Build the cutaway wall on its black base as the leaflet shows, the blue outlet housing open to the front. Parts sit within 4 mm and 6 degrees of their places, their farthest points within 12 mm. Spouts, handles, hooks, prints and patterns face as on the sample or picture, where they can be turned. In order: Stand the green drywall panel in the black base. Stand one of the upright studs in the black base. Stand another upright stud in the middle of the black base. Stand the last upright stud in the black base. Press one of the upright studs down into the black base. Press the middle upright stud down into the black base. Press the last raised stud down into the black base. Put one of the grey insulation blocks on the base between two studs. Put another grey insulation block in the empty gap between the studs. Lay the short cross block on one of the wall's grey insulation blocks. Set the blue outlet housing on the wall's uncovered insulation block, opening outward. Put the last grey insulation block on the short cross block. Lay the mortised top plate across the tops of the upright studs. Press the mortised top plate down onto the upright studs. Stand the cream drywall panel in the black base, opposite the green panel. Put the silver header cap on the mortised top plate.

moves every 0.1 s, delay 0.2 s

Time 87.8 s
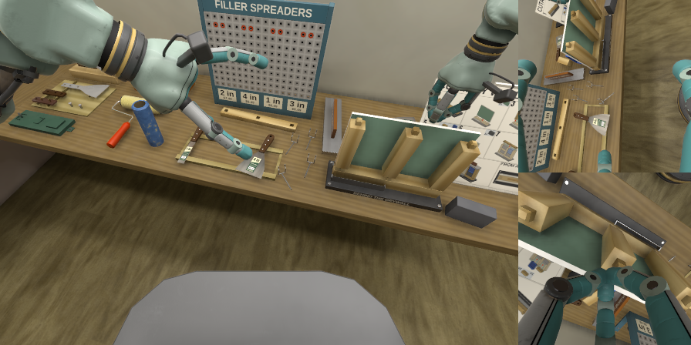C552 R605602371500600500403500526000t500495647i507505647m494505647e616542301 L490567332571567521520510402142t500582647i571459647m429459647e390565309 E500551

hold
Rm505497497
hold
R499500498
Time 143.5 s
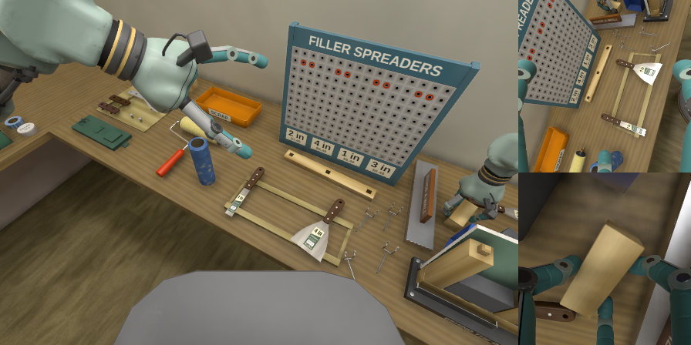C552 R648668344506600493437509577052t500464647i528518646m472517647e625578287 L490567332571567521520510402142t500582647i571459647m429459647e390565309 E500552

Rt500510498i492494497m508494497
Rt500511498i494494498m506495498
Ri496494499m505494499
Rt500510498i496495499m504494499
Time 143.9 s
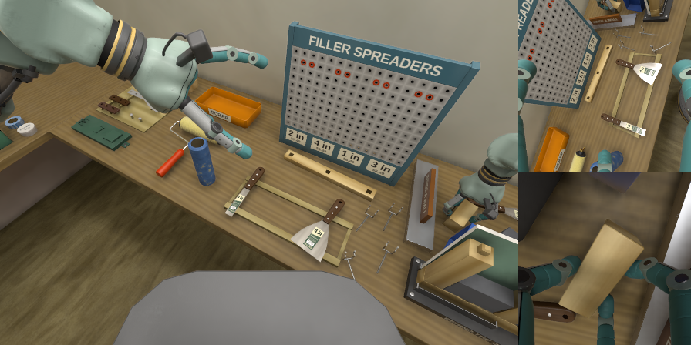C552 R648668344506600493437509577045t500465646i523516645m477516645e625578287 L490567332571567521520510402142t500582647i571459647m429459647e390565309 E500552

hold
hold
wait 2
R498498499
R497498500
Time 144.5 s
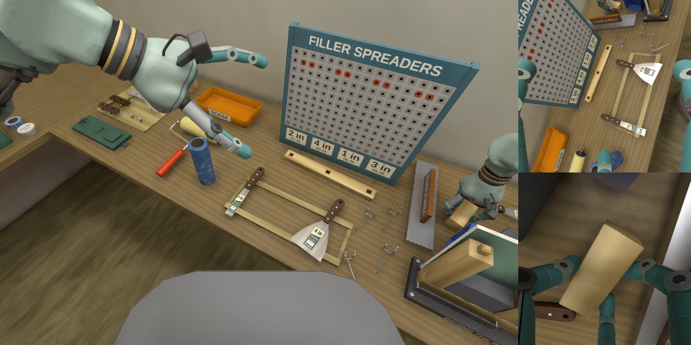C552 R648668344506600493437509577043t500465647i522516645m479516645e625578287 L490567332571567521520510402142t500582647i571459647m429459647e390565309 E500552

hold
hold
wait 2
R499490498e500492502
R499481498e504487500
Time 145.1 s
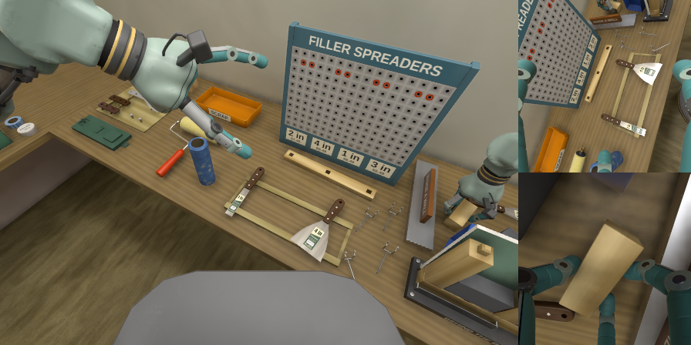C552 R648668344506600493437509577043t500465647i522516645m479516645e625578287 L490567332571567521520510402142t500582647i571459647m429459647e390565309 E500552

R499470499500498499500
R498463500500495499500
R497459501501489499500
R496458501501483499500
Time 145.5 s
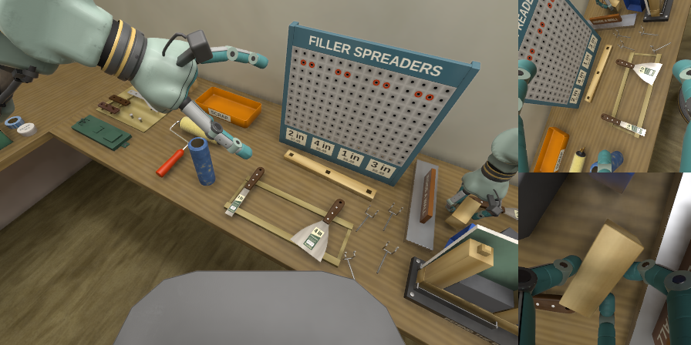C552 R648663344506600493436509576043t500465647i522516645m479516645e627574286 L490567332571567521520510402142t500582647i571459647m429459647e390565309 E500551

R494457501501478499500
R492456500500475500500
R489455497499474501500
R486454494499474501500i498494498
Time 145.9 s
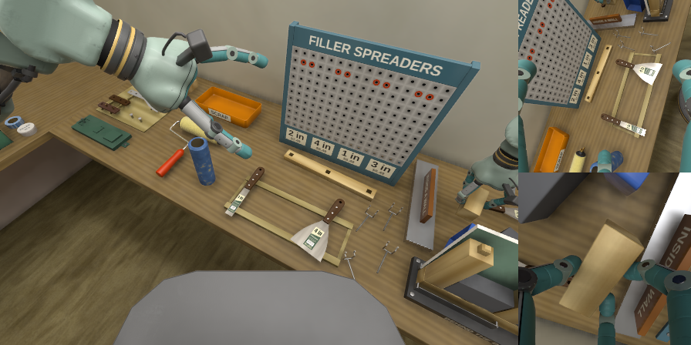C552 R647651345508600496424509564043t500465647i522516645m478516645e631567282 L490567332571567521520510402142t500582647i571459647m429459647e390565309 E500552

R484455491499474501500
R482455489499474502500
R481456487499474502500
R481456487499474502500
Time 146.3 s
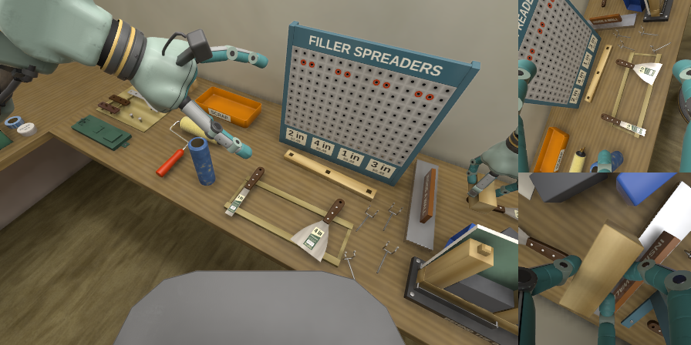C552 R643637343508600497409509540043t500465647i522516645m479516645e634562277 L490567332571567521520510402142t500582647i571459647m429459647e390565309 E500551

R481457486499474501500
R481458486499474501500
R481458486500474500500
R481459486500474500500
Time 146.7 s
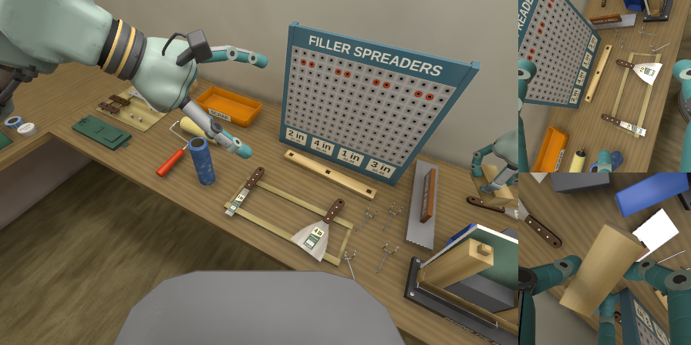C552 R638624340507600498401507513043t500465647i522516644m479516645e637557271 L490567332571567521520510402142t500582647i571459647m429459647e390565309 E500552

R481459485500474500500
R480460485500474500500
R480460485500474500500
R480460486500474500500e502489492
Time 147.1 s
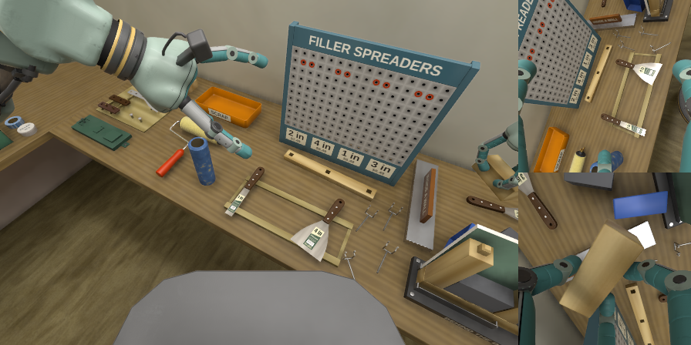C552 R632612336507600501401507485043t500465647i522516644m479516645e639554266 L490567332571567521520510402142t500582647i571459647m429459647e390565309 E500552

R481460485500474500500e501489495
R481461485500474500500e501487494
R481462486500475500500e501491495
R482464486501476499500t500510497i499493499m503494498e500490497
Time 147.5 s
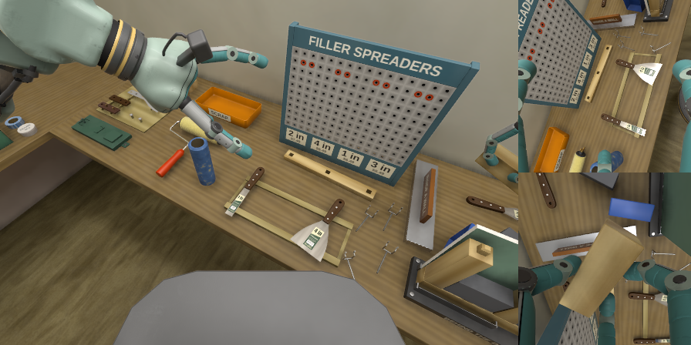C552 R626601332507600503409508459043t500465647i522516644m479516645e640551263 L490567332571567521520510402142t500582647i571459647m429459647e390565309 E500551

R484469488501480499500
R487475490501484499500
R491483493500490500500i497495498
hold
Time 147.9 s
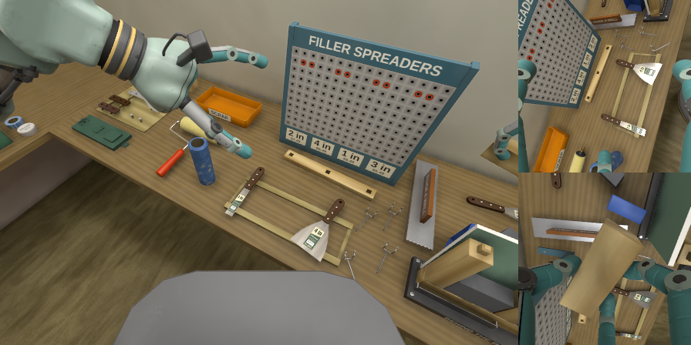C552 R621590328507600506422509438043t500465647i522516645m479516645e641548261 L490567332571567521520510402142t500582647i571459647m429459647e390565309 E500552

hold
R498497499500499500500
hold
hold
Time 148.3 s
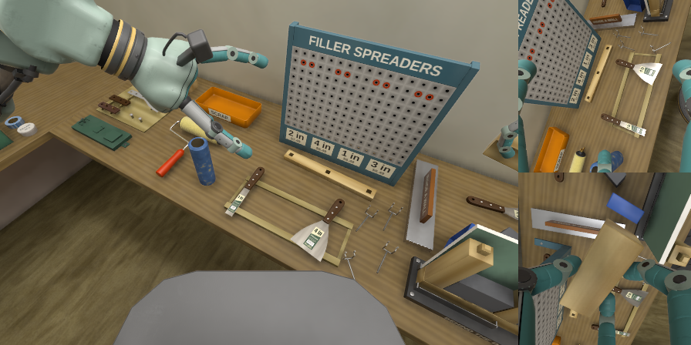C552 R620587327506600506427509433043t500465647i522516644m479516645e641547260 L490567332571567521520510402142t500582647i571459647m429459647e390565309 E500552

B501501499
B501504490
B502510473
B503517455
B504522442
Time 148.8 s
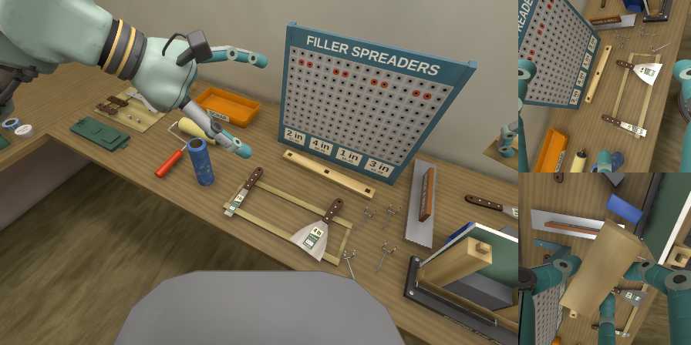C552 R619588327506600506427509432043t500465647i521516644m479516645e640547262 L490567332571567521520510402142t500582647i571459647m429459647e389565308 E500552

B504524438
B504523441
B503519452
B502512469
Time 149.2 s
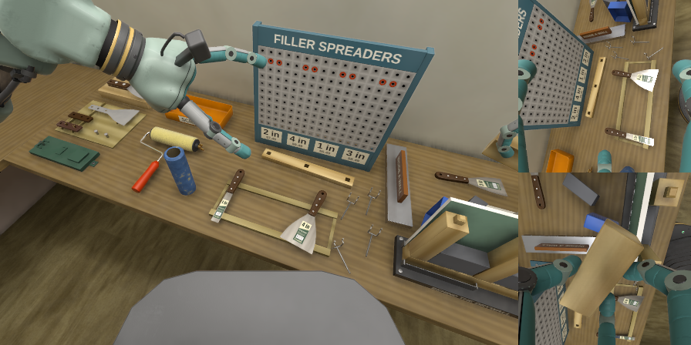C552 R619587327506600506427509432043t500465647i521516644m479516645e641547264 L489567332571567521520510402142t500582647i571459647m429459647e389565307 E500552

R502500499 B501505485
B500505485
B499510471
B498518452
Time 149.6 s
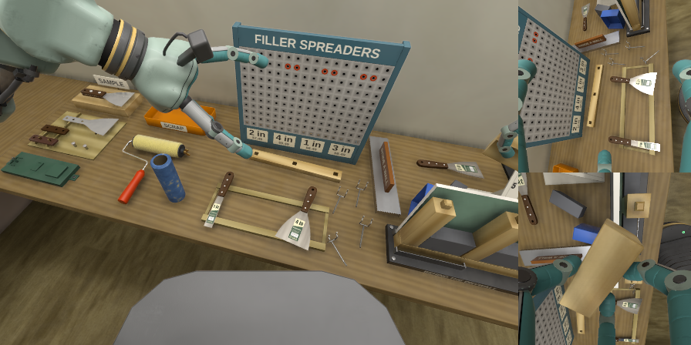C552 R620587327507600506427509432043t500465647i521516644m479516645e642547260 L490567332571567521520510402142t500582647i571459647m429459647e391565309 E500552

B498522441
B498524437
B498522443
B498517455
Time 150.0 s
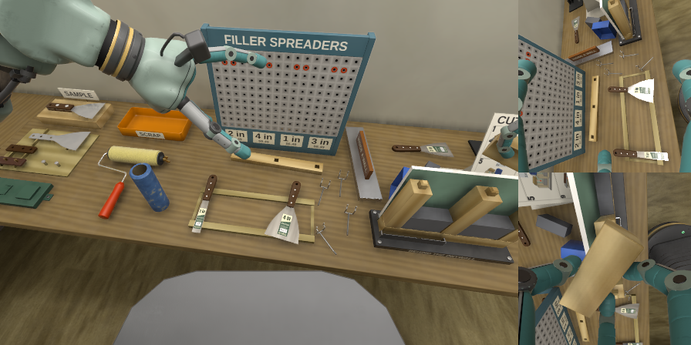C552 R619588327506600506427509432043t500465647i521516644m479516645e640547264 L489567332571567521520510403142t500582647i571459647m429459647e388565307 E500551

B499510473
hold
hold
hold
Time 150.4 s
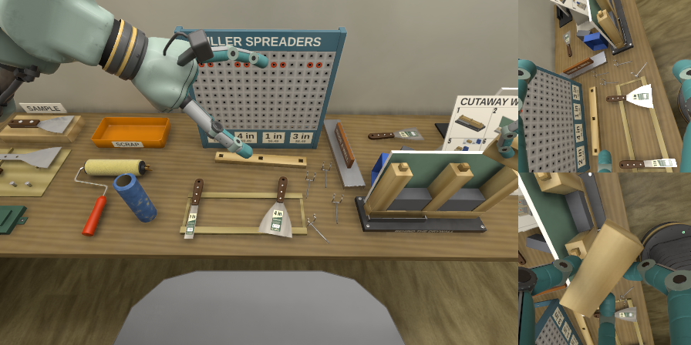C552 R620587328507600506427509432043t500465647i521516644m479516645e642547261 L490567332572567521520510402142t500582647i571459647m429459647e391565309 E500552

hold
hold
hold
hold
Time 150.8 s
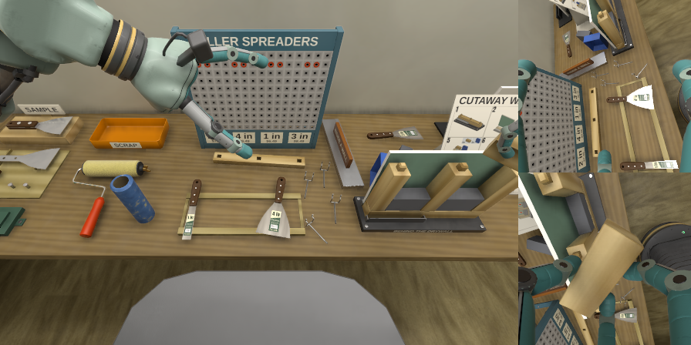C552 R619588327506600506427509432043t500465647i521516644m479516645e640547260 L490567332571567521520510402142t500582647i571459647m429459647e389565309 E500551

hold
hold
hold
hold
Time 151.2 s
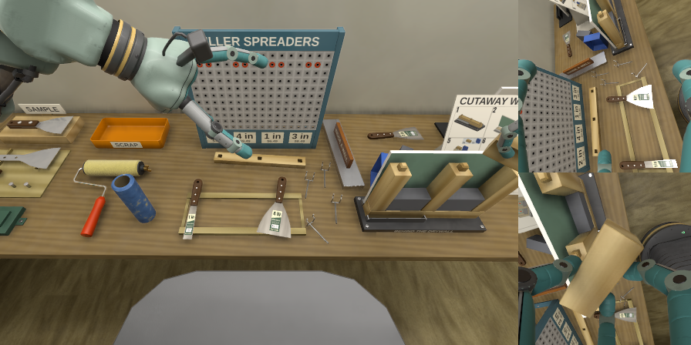C552 R620587327506600506427509432043t500465647i521516644m479516645e641547260 L490567332571567521520510402142t500582647i571459647m429459647e390565309 E500552

hold
hold
hold
R496506498500495500500
R493514496500490501500
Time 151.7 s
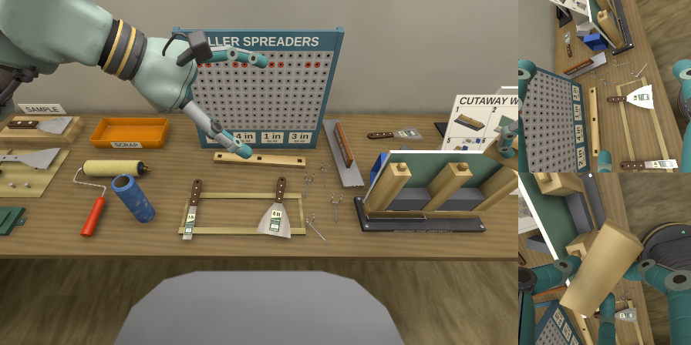C552 R620588327506600506427509432043t500465647i521516644m479516645e641547260 L490567332571567521520510402142t500582647i571459647m429459647e390565309 E500552

R489524494500483501500
R487530493500479500500
R485534493500476500500
R484536493500475499500
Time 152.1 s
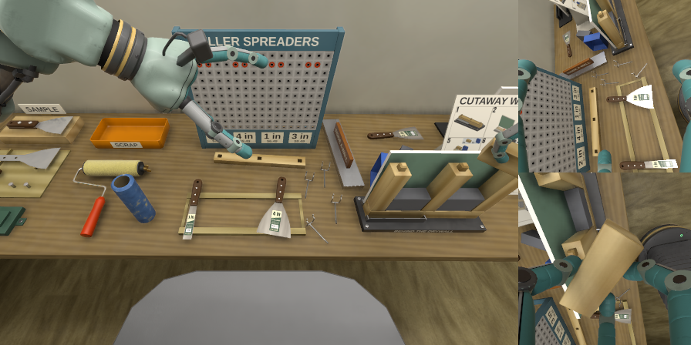C552 R618591327505600506433508427043t500465647i521516644m479516645e641549259 L490567332571567521520510402142t500582647i571459647m429459647e390565309 E500551

R484537492501474499500
R484538492502474499500
R483540491504474499500
R482541492506475500500
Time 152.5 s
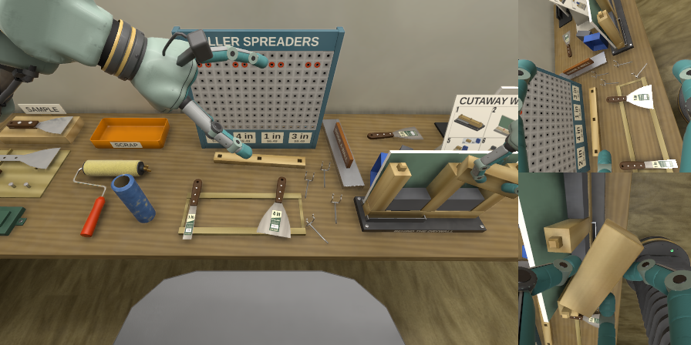C552 R614603325504600507454508412043t500465647i521516644m479516645e642552258 L490567332571567521520510402142t500582647i571459647m429459647e390565309 E500552

R481541493510477500500
R480539496514479500500
R481534499518483499500
R483528502521487499500
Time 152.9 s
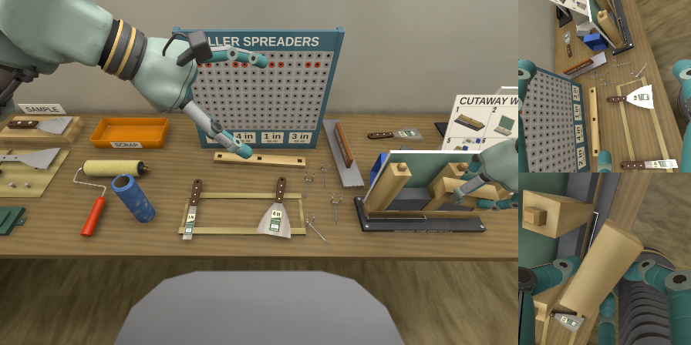C552 R609616323502599513479513403043t500465647i521516644m479516645e643556254 L490567332571567521520510402142t500582647i571459647m429459647e390565309 E500552

R486519504522491498500
R489513505522494498500
R491507505519496497500
R493504504516497498500
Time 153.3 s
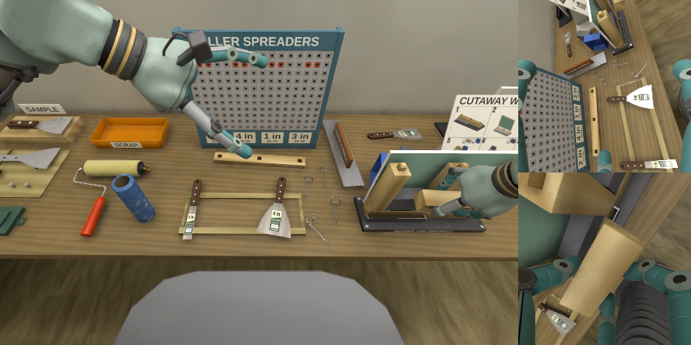C552 R604626324500595533495533406043t500465647i521516644m479516645e644558248 L490567332571567521520510402142t500582647i571459647m429459647e390565309 E500552

R495503503511498499500
R497503501507499499500
R498503501
R499503501
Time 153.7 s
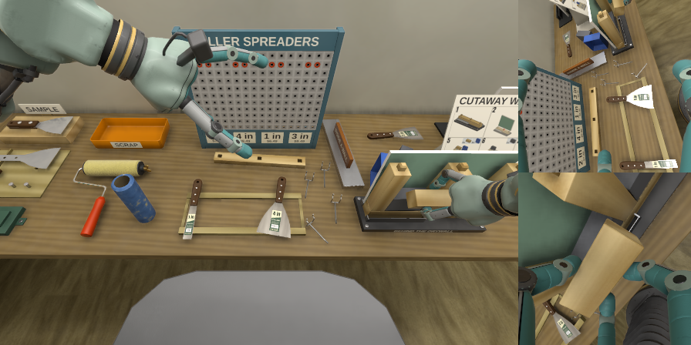C552 R602628327501587549499549413043t500465647i521516644m479516645e644558245 L490567332571567521520510402142t500582647i571459647m429459647e390565309 E500552

R499502500
hold
hold
hold
